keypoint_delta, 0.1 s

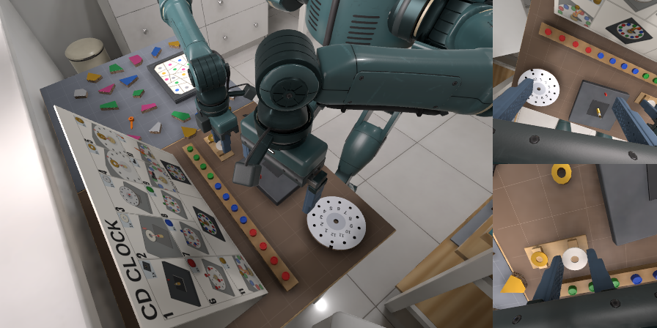R -95 528 451, 0 100 0, 57 1 -82, 33. L 29 378 235, 0 100 0, -71 0 71, 110. Base. Camera 1332, -5 81 58, 100 6 0

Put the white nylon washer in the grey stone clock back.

R514466494502500497497499505 B500500500
